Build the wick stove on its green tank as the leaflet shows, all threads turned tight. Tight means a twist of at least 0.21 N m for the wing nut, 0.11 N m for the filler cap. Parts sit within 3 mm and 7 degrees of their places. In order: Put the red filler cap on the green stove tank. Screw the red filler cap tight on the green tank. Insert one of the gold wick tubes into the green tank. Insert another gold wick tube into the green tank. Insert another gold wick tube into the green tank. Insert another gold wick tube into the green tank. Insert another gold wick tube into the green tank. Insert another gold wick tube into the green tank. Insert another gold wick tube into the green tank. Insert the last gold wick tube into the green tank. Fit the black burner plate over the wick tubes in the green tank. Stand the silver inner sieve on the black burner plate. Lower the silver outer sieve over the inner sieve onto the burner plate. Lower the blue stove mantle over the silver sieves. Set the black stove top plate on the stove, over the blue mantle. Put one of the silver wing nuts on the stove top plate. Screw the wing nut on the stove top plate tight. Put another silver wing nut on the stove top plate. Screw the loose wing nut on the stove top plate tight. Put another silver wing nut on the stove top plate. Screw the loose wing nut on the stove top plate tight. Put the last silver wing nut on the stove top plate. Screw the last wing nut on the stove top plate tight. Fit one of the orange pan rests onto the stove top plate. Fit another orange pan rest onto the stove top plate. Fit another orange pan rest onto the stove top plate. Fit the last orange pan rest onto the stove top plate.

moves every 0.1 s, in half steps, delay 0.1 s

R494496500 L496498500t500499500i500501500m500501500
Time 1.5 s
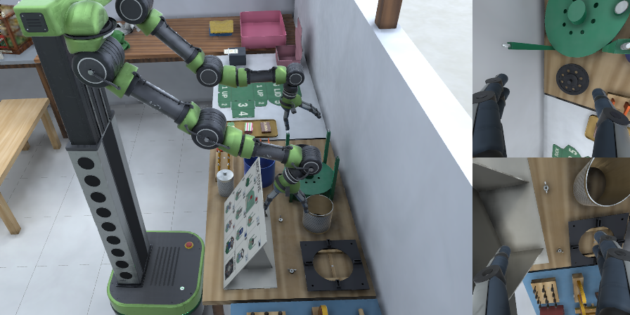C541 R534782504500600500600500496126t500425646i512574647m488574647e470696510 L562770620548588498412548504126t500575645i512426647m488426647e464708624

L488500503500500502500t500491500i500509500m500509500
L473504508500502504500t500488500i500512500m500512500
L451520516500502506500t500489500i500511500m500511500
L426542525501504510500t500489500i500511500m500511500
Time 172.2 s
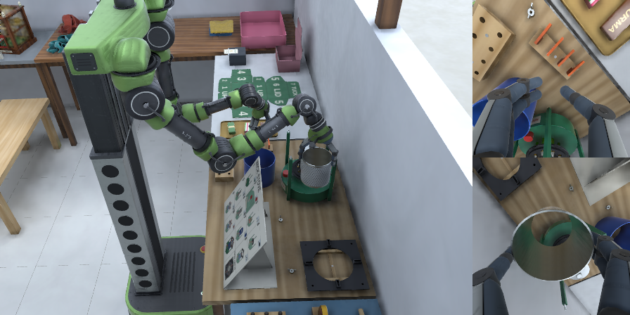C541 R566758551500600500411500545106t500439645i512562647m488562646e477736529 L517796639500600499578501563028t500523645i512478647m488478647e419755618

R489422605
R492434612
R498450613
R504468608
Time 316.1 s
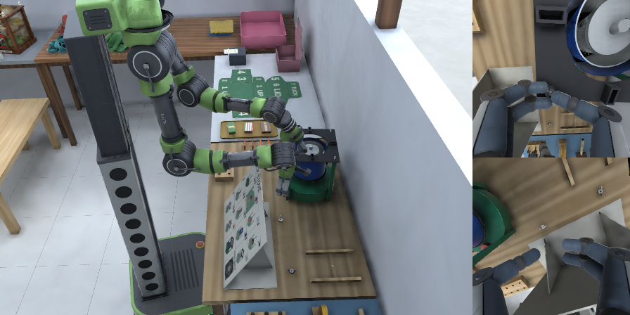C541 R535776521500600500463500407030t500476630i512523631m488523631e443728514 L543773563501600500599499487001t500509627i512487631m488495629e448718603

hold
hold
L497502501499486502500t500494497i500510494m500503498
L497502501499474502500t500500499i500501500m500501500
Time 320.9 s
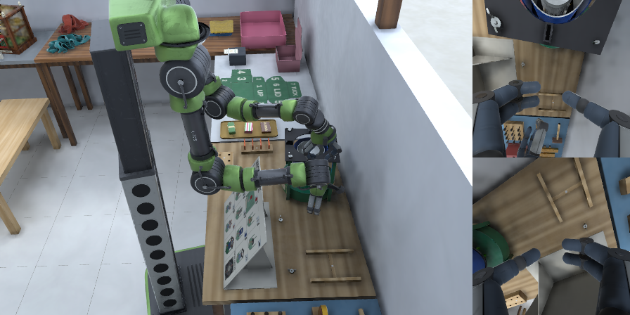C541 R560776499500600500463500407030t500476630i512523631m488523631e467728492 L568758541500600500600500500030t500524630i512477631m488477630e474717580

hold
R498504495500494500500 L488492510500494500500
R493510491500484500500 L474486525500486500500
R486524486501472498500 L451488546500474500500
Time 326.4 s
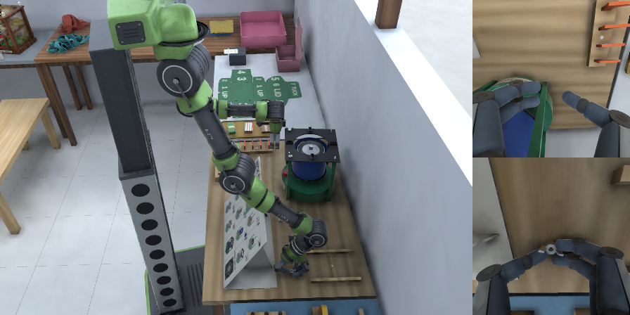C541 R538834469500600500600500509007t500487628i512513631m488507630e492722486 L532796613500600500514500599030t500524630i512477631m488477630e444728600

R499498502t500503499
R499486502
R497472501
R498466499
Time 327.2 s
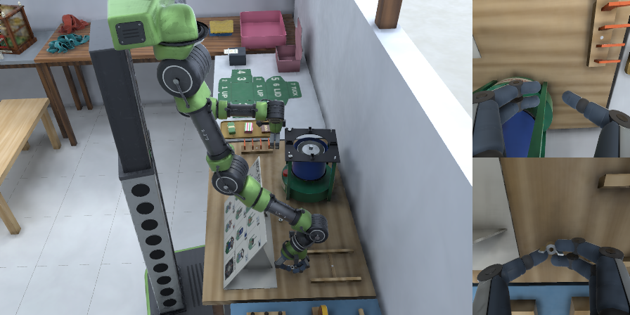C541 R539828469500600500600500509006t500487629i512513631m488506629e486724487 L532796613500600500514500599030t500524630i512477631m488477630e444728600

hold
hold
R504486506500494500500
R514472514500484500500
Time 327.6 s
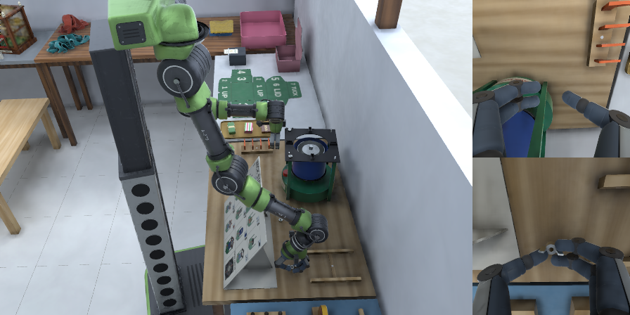C541 R538828469500600500600500509006t500487629i512513631m488506629e486724487 L533796613500600500514500599030t500524630i512477631m488477630e444728600

R526460527500472500500
R536456536500462500500
R542456543500456500500
R545456546502452501500
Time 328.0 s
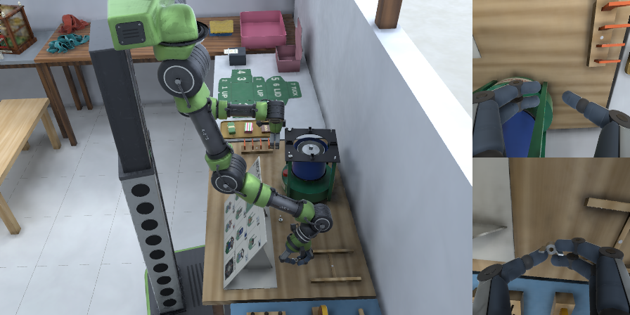C541 R544820474500600499595500530006t500487629i512513631m488506629e485725490 L532796613500600500514500599030t500524630i512477631m488477630e444728600

R545456551502452501500
R545456553500452500500
R542456554500452500500
R544454554500452500500
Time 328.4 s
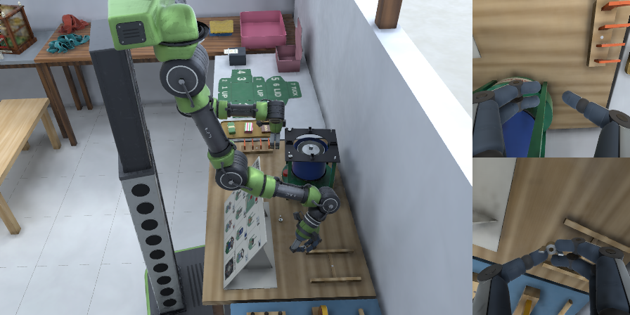C541 R552814482500600500585500553006t500487629i512513631m488506629e487724492 L533796613500600500514500599030t500524630i512477631m488477630e444728600

R543452558502452501500
R544450561501452498500
R543450563501452498500
R543450563500452500500
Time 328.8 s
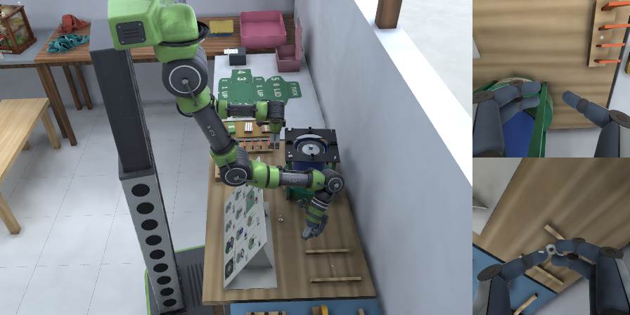C541 R560806492500600500565500576006t500487629i512513631m488506629e489723496 L532796613500600500514500599030t500524630i512477631m488477630e444728600

R542448564500452500500
R541446568500452500500
R538446569500452500500
R538446571500452500500
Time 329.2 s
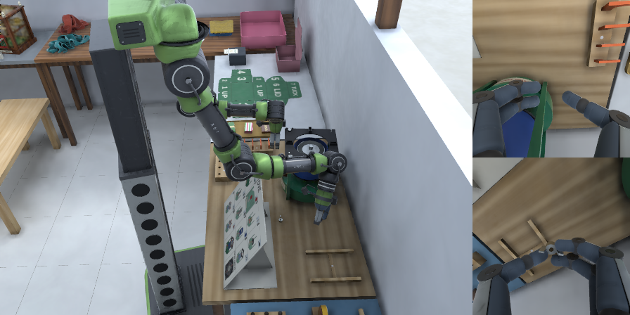C541 R568796506499600500537501593006t500487629i512513631m488506629e493722502 L532796613500600500514500599030t500524630i512477631m488477630e444728600

R539444574500452500500
R536444575502452501500
R536444577502452501500
R534444581503452499500
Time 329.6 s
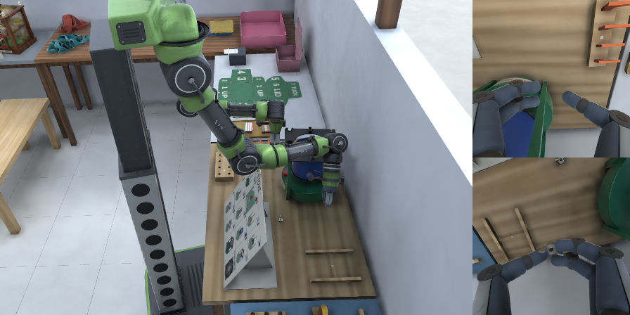C541 R575786519499600500509500600006t500487629i512513631m488506629e496720507 L532796613500600500514500599030t500524630i512477631m488477630e444728600

R534444583501452498500
R533444584501452498500
R531446584500452500500
R530446586500452500500
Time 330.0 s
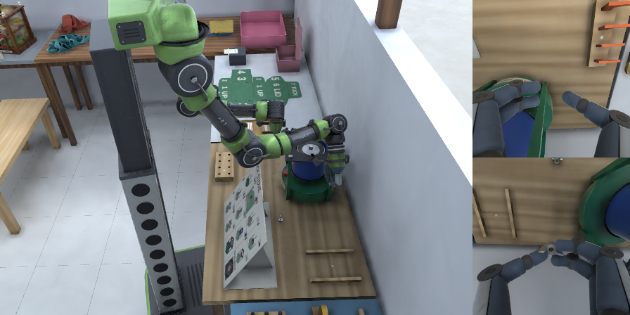C541 R581777533500600500479500598006t500487629i512513631m488506629e500717513 L532796613500600500514500599030t500524630i512477631m488477630e444728600

R527448589500452500500
R526448591500452500500
R524452592502454501500
R523458589502456501500
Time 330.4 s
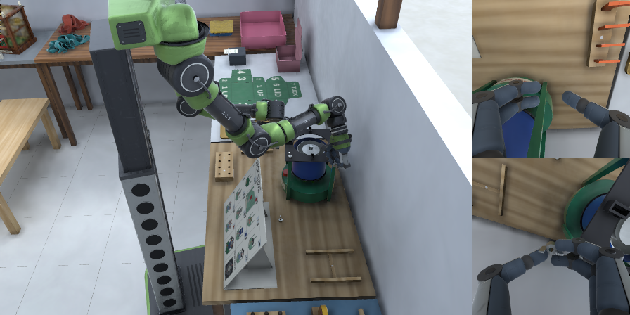C541 R587768549499600499452500588006t500487629i512513631m488506629e504712520 L532796613500600500514500599030t500524630i512477631m488477630e444728600

R516472578502460501500
R513486564501468498500
R506506543501480498500
R501520522501490498500
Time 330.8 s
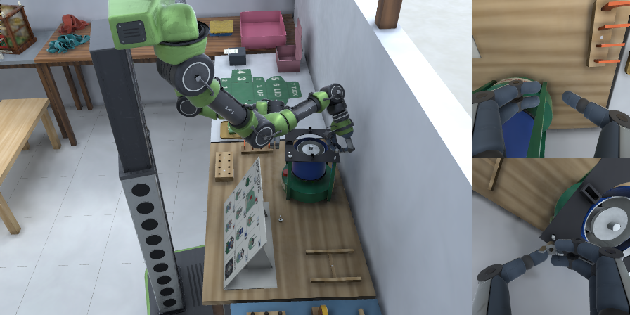C541 R589765562499600499435500576006t500487629i512513631m488506629e507709526 L532796613500600500514500599030t500524630i512477631m488477630e444728600

R500518506
R498510499502498501500
hold
hold
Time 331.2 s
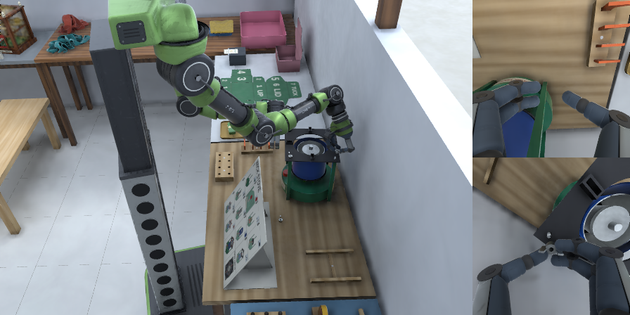C541 R590767563499600500434500575006t500487629i512513631m488506629e507708526 L532796613500600500514500599030t500524630i512477631m488477630e444728600

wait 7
R497498497
hold
hold
hold
R495506492
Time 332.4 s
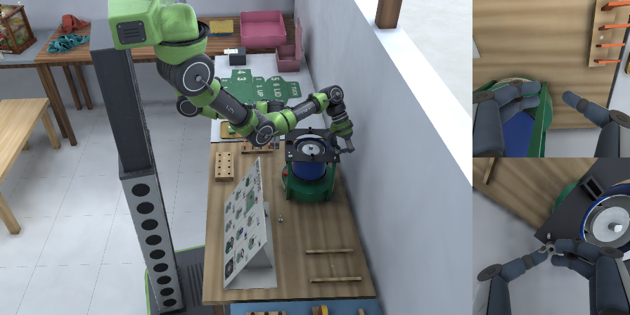C541 R589768562499600500434499575006t500487629i512513631m488506629e507709526 L532796613500600500514500599030t500524630i512477631m488477630e444728600

R490514486497500501500
R490522486
R495522492
R498524495
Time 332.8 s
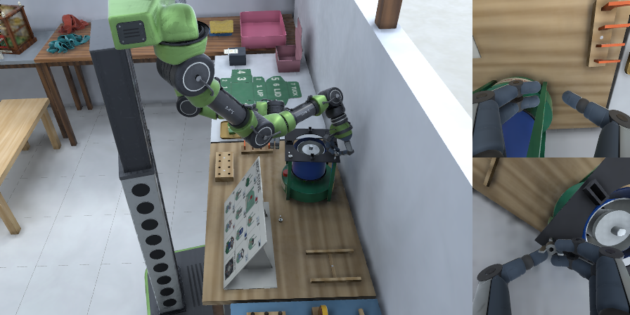C541 R588770561498600499434500575006t500487629i512513631m488506629e506709525 L532796613500600500514500599030t500524630i512477631m488477630e444728600

R499520497
R498512499
hold
hold
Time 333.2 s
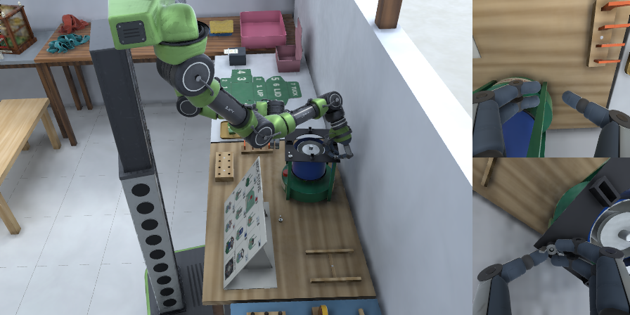C541 R588773561498600499434500575006t500487628i512514631m488506629e507709525 L532796613500600500514500599030t500524630i512477631m488477630e444728600

R497500497
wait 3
Rt500502499i500498499
R496498499t500501500i500499500
Rt500498500i500501500m500502500
Rt500497500i500503500m500503500
Rt500496500i500504500m500505500
R499496497t500491501i500509500m500512501
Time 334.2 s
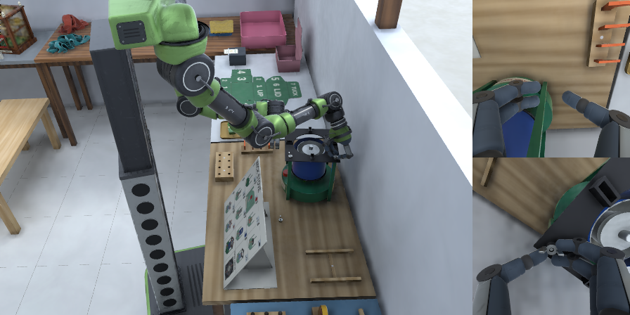C541 R588773561498600499434500575009t500485628i512516631m488508629e506709525 L532796613500600500514500599030t500524630i512477631m488477630e444728600

R499482497t500486501i500510500m500516502
R498466499t500492501i500501500m500508502
R493460506502498501500t500490500i500506500m500511501
R487462512506494502500t500487507i500513506m500516506
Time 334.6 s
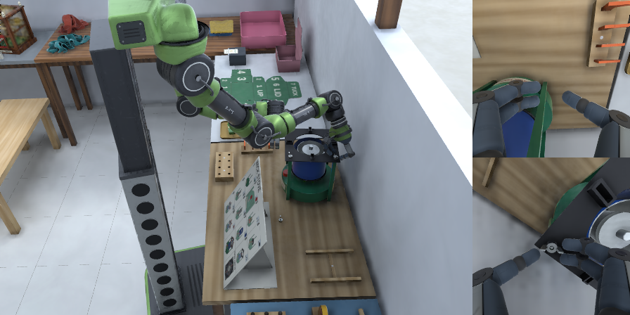C541 R588770561498600499434500575030t500474629i512523631m488521631e506710525 L532796613500600500514500599030t500524630i512477631m488477630e444728600

R479468522508488503500t500483515i500518514m500519514
R474470529508484503500i500515513m500515513
R476474530507484505500
R481478523507488505500t500496504i500505504m500505504
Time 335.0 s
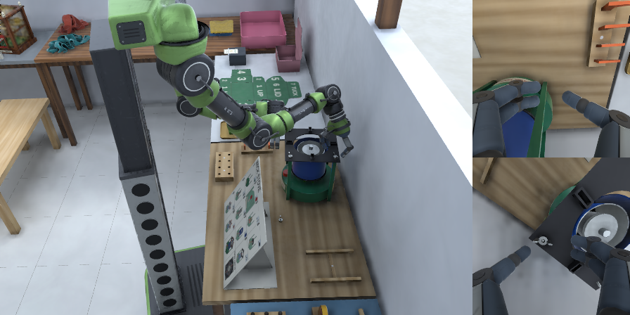C541 R585765565497600503428496570066t500457643i512541644m488540644e504711525 L532796613500600500514500599030t500524630i512477631m488477630e444728600

R487486512
R492492505502496501500
Rm500501501
R498498499
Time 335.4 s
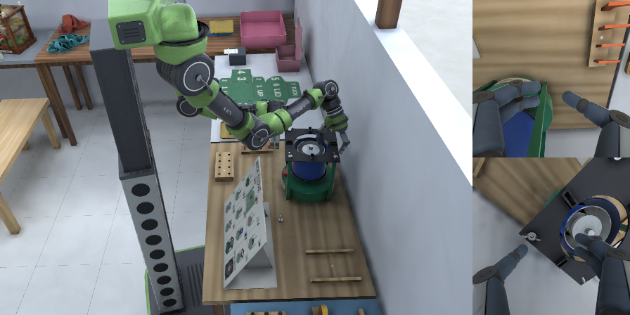C541 R583762567495600505426493567073t500454646i512545646m488544646e503711525 L532796613500600500514500599030t500524630i512477631m488477630e444728600

hold
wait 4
R497508503
R493516506
R493522506
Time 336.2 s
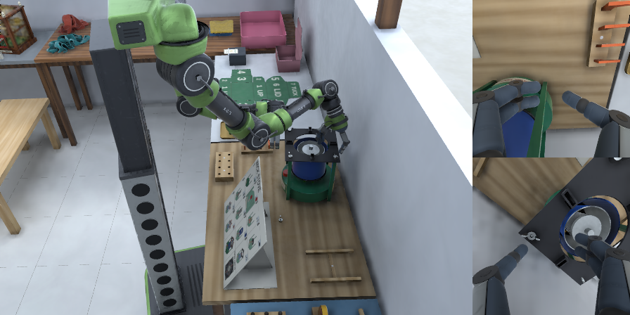C541 R583763568495600505425493566073t500454646i512545647m488545647e503711525 L532796613500600500514500599030t500524630i512477631m488477630e444728600

R497520501
R498512493
R497504484
R495500479
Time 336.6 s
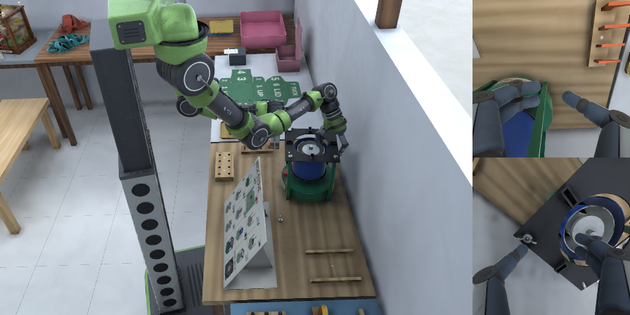C541 R583766568495600504425493566073t500454646i512545647m488545647e503711525 L532796613500600500514500599030t500524630i512477631m488477630e444728600

R491500478
R488500481
R485498484
R480500486499502502500
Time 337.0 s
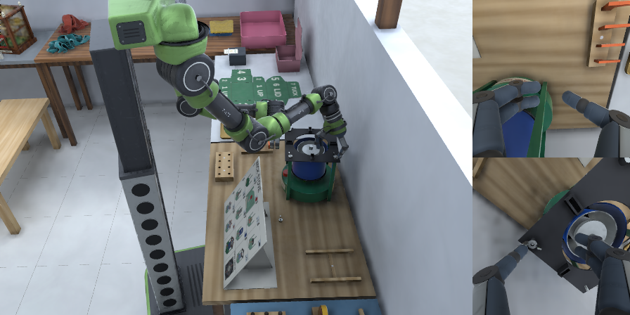C541 R582767565495600505425493566073t500454646i512545647m488545647e501713523 L532796613500600500514500599030t500524630i512477631m488477630e444728600

R476500489t500501499
R474498495
R475498499
R475498504500500500500
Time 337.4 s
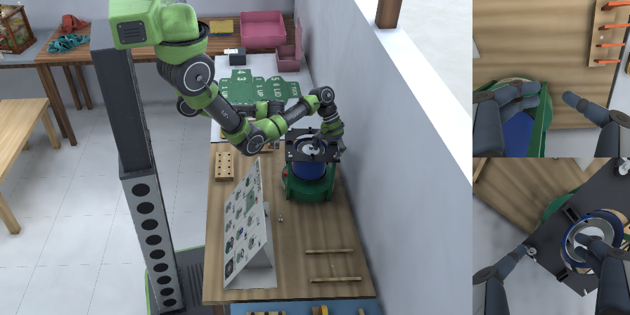C541 R579767564494600505426493567075t500453645i512545647m488545647e499715522 L532796613500600500514500599030t500524630i512477631m488477630e444728600

R478498509t500503500
R481500512t500504500
R484500515
R489500517
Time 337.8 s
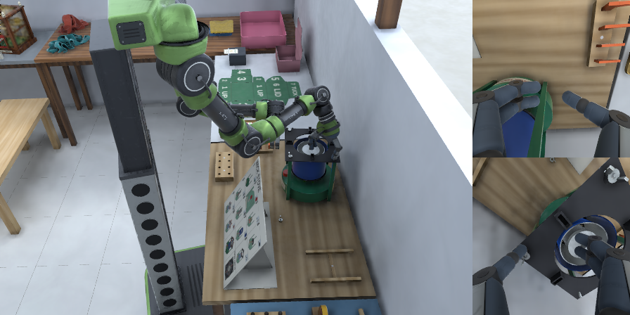C541 R575767565495600505426493566075t500453645i512545647m488545647e496716521 L532796613500600500514500599030t500524630i512477631m488477630e444728600

R493498519t500504501
R497498520t500504501
R501498520t500504501
R506498519
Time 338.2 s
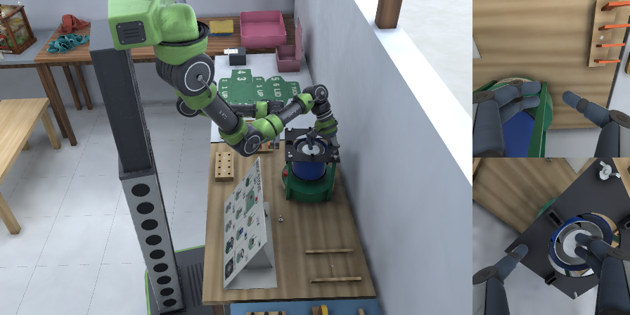C541 R574767568494600504426493567073t500454646i512545647m488545647e497716523 L532796613500600500514500599030t500524630i512477631m488477630e444728600

R511498517
R514498514
R516498510
R519498507t500499500
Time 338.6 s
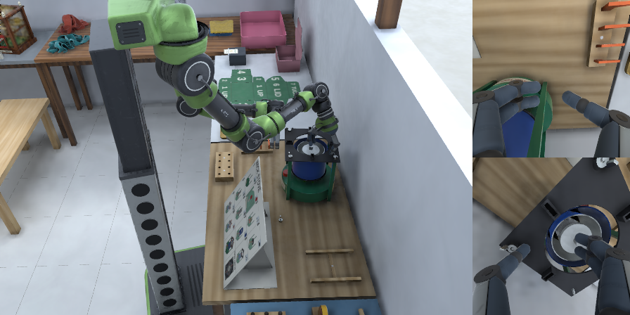C541 R576767571494600504426493567069t500458646i512545647m488545647e499713526 L532796613500600500514500599030t500524630i512477631m488477630e444728600

R518500502t500497499
R520500497t500496499
R520500492
R517500489t500495500
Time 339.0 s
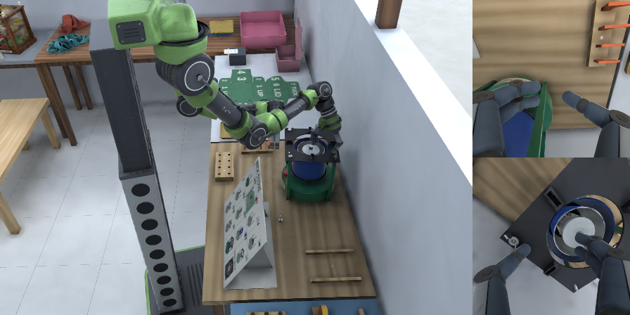C541 R579767572494600505426493567070t500458645i512545647m488545647e502711527 L532796613500600500514500599030t500524630i512477631m488477630e444728600

R514500486t500495500
R511500483t500495500
R509498480t500494500
R504498476
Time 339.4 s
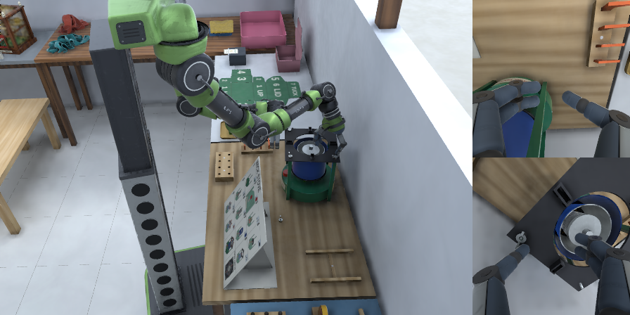C541 R582767570494600505426493566071t500456645i512545647m488545647e503711526 L532796613500600500514500599030t500524630i512477631m488477630e444728600

R501498475
R494500475t500496500
R489500477
R484500479
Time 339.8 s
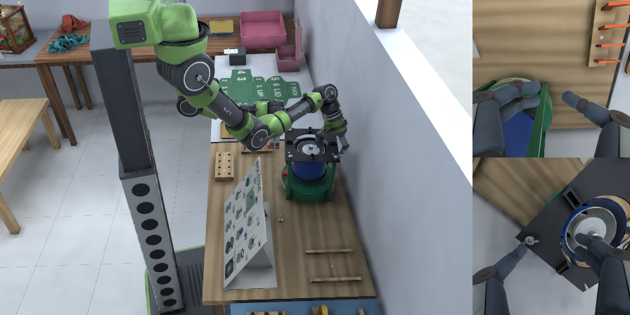C541 R583767566494600505425493566075t500453645i512545647m488545647e502712524 L532796613500600500514500599030t500524630i512477631m488477630e444728600

R483498483
R479500488t500500501
R477500492t500502500
R475500497t500503500
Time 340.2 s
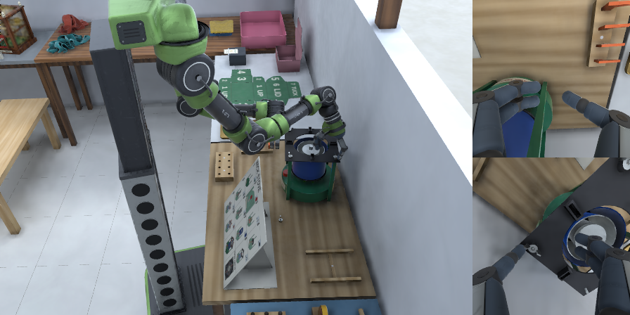C541 R580767564495600505426493566078t500450646i512545647m488545647e499715522 L532796613500600500514500599030t500524630i512477631m488477630e444728600

R474498501t500505500
R475498506t500505500
R478498509t500505500
R483498513t500506500
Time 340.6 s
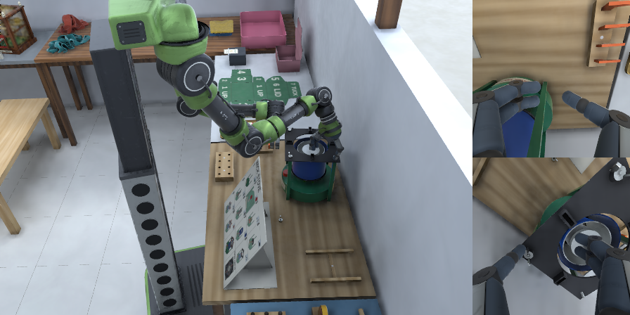C541 R577767564494600505426493566076t500451645i512545647m488545647e497716521 L532796613500600500514500599030t500524630i512477631m488477630e444728600

R486500516
R489500517t500506500
R493498519
R497498520
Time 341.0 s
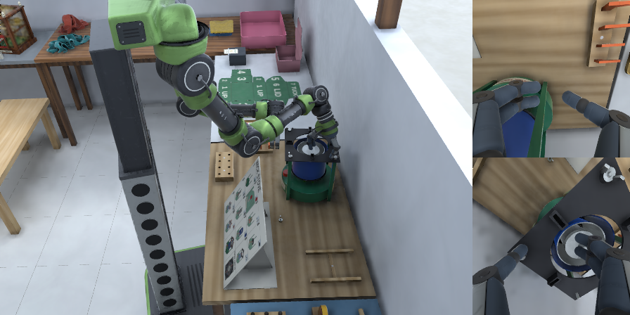C541 R574767566494600505426493567073t500455645i512545647m488545647e496716522 L532796613500600500514500599030t500524630i512477631m488477630e444728600

R503498520
R508498518t500501500
R512498515
R515498512t500499500
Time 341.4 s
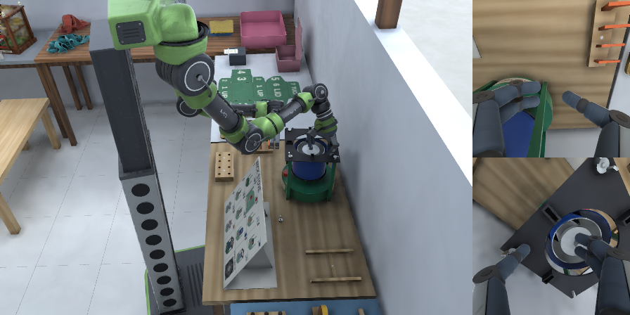C541 R575767570494600504426493567070t500458645i512545647m488545647e498714525 L532796613500600500514500599030t500524630i512477631m488477630e444728600

R517498511t500498500
R519500505
R519500501t500497500
R518500496t500496500
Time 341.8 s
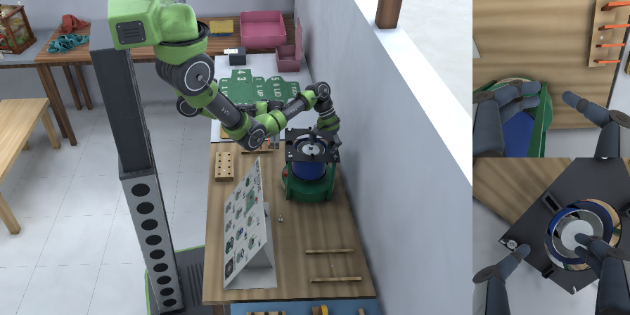C541 R578767572494600504426493567070t500458645i512545647m488545647e501712527 L532796613500600500514500599030t500524630i512477631m488477630e444728600

R518500492
R517500489t500495500
R516500485
R511498481t500495500
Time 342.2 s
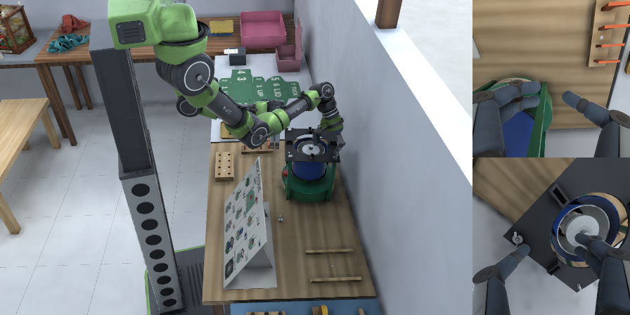C541 R581767571494600505426493567071t500457645i512545647m488545647e503711527 L532796613500600500514500599030t500524630i512477631m488477630e444728600

R508498477t500495500
R503498475t500495500
R498500476t500495500
R492500476
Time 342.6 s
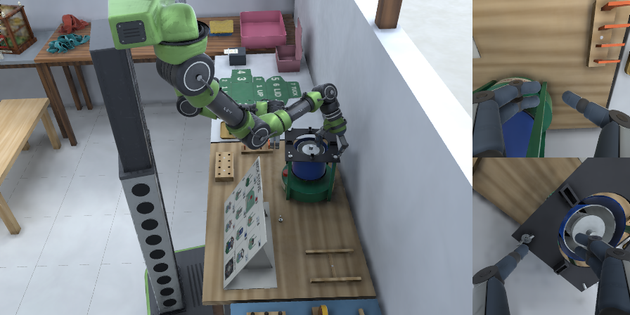C541 R583767568494600505426493566073t500454646i512545647m488545647e503712525 L532796613500600500514500599030t500524630i512477631m488477630e444728600

R489500479
R491500484
R495498492t500499500
Rt500501500
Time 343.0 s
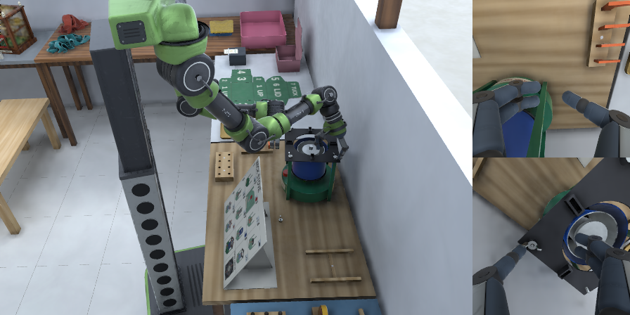C541 R582767565494600505425493566077t500451646i512545647m488545647e501713523 L532796613500600500514500599030t500524630i512477631m488477630e444728600

Rt500502500
Rt500503500
Rt500504500
hold
Rt500504500
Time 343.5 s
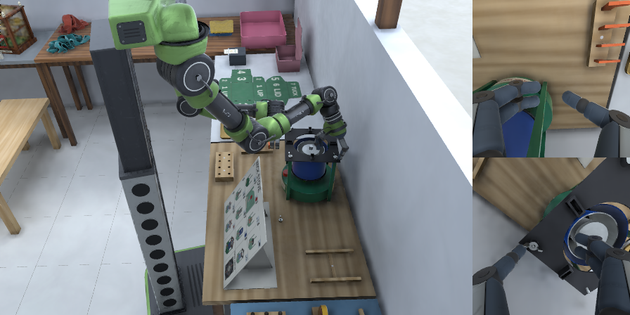C541 R582767565494600505426493566076t500451645i512545647m488545647e501713523 L532796613500600500514500599030t500524630i512477631m488477630e444728600

Rt500505500
hold
Rt500505500
Rt500505500
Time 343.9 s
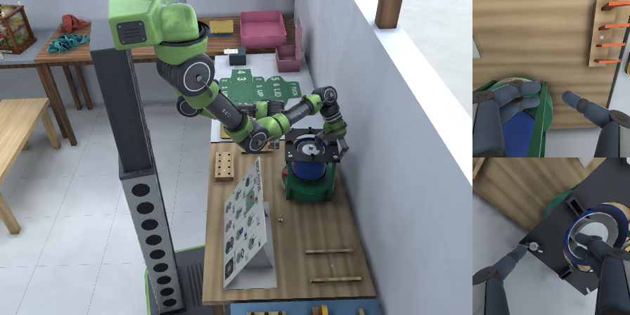C541 R582767565494600505426493566075t500453645i512545647m488545647e501713523 L532796613500600500514500599030t500524630i512477631m488477630e444728600

hold
R494498498
R489498494
R482498491
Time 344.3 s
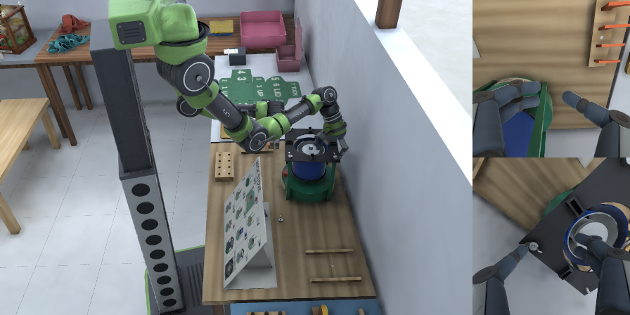C541 R582767565494600505426493566073t500455645i512545647m488545647e501713523 L532796613500600500514500599030t500524630i512477631m488477630e444728600

R477498492
R474498495t500502500
R473500499
R473500503
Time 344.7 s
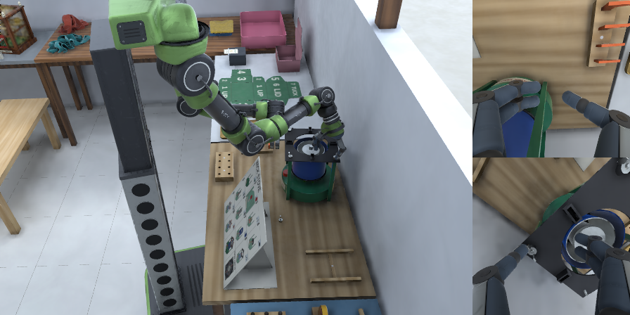C541 R579767564495600505426493566073t500455645i512545647m488545647e499715522 L532796613500600500514500599030t500524630i512477631m488477630e444728600

R476500508
R481498512
R484498515
R488498517
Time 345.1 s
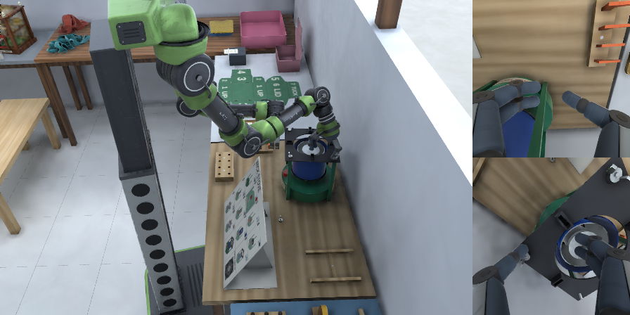C541 R575768565494600505426493567073t500454645i512545647m488545647e496716521 L532796613500600500514500599030t500524630i512477631m488477630e444728600

R493498519
R497498520
R501498520
R506498519
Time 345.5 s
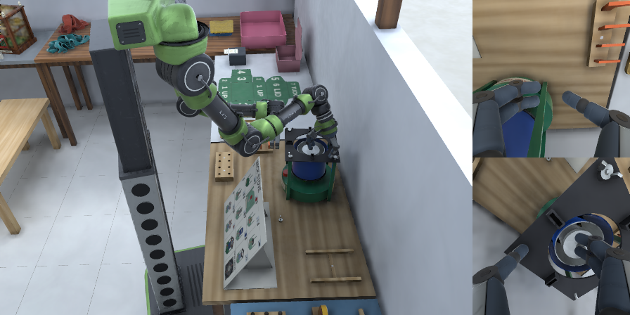C541 R574768568494600504426493567073t500455645i512545647m488545647e497715523 L532796613500600500514500599030t500524630i512477631m488477630e444728600

R511498517
R514498514
R515500512t500500501
R518500509
